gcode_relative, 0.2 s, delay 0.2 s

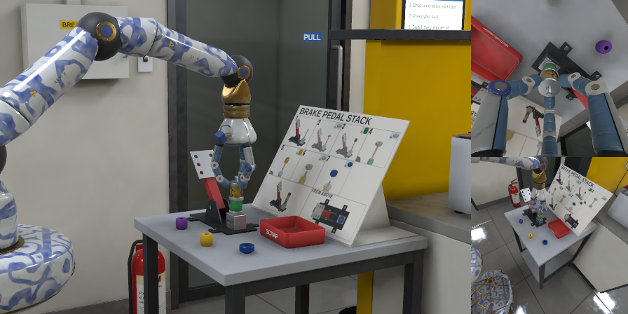R 607 190 956, 0 1 -100, -36 93 1, 27, tips 0 -22 146, 19 11 146, -18 10 146. Camera 171 -1291 1271, 28 95 -16, 96 -28 0

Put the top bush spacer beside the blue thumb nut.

G91 G1 X-0.8 Y-4.1 Z17.6 A0.0 B0.0 C0.0 S12.3
